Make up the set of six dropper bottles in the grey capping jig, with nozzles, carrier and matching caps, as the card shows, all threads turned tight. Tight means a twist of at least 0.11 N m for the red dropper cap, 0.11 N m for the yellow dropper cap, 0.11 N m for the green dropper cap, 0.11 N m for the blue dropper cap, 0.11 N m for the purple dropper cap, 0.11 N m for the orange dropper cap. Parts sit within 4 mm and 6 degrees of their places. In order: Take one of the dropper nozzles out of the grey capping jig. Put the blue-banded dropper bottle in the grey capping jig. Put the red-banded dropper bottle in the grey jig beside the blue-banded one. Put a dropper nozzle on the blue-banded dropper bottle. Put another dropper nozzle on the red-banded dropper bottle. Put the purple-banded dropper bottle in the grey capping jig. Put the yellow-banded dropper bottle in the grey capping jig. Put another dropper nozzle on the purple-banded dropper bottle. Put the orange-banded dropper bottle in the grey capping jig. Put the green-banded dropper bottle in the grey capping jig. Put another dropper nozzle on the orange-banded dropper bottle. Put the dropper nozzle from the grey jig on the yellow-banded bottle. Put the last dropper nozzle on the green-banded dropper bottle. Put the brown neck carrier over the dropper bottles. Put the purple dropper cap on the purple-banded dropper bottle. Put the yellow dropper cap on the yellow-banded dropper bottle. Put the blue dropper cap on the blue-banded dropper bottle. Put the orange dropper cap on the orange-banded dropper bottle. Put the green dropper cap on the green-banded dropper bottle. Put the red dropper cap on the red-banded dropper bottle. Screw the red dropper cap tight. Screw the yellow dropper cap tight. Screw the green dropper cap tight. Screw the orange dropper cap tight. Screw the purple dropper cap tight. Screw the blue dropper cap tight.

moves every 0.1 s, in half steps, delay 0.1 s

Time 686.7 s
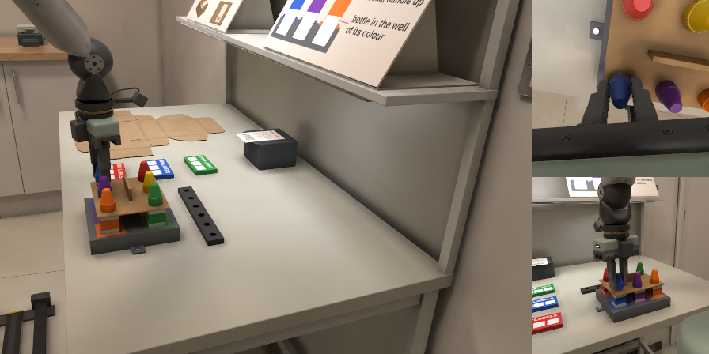C523 R424593463500600500554500416025e375465431

R500502500499614499500
R500500500497614500500
R501500499500614500500e459526532
R501502499500612500500
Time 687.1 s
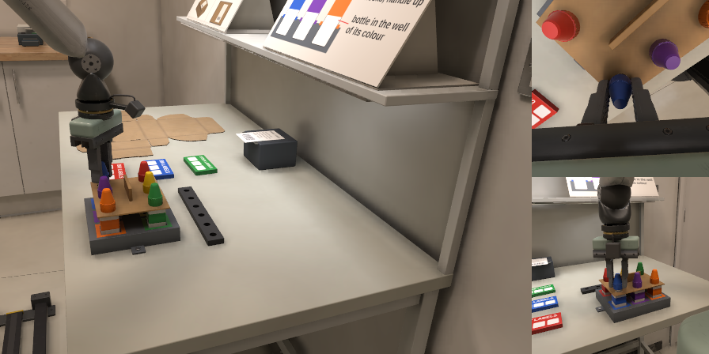C523 R424593464499600500468500405025e366469437

R500502500500612500500e455536533
R500500500500614500500
R500500500499614499500
R500502500500614500500e457544536
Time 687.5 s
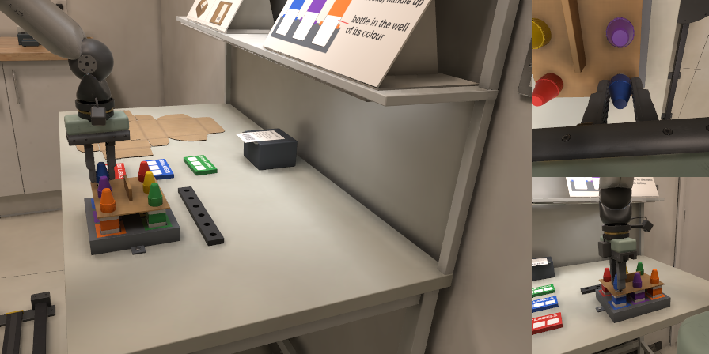C523 R424593463500600501411500454025e356477444

R500502500500614500500
R500502500500614500500
R500500500500614500500e465548529
R500500500500610500500e462560535
